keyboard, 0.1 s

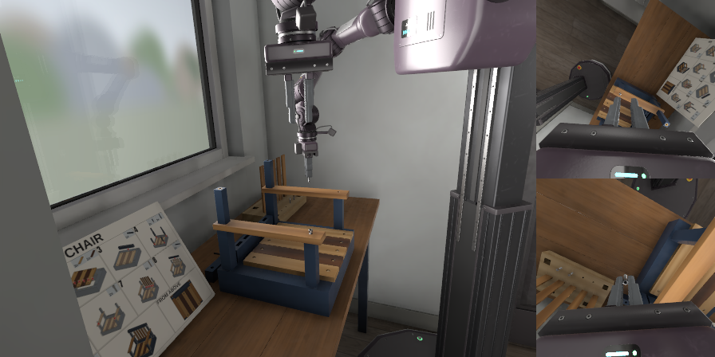R 124 318 1098, 0 100 0, 10 0 -100, 8. L 54 58 575, 0 100 0, -100 0 2, 18. Base. Camera 546, -2 29 96, 100 7 0

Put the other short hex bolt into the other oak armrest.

R> d11 r8 s21 q4 x8 L> d1 f7 w7 q4
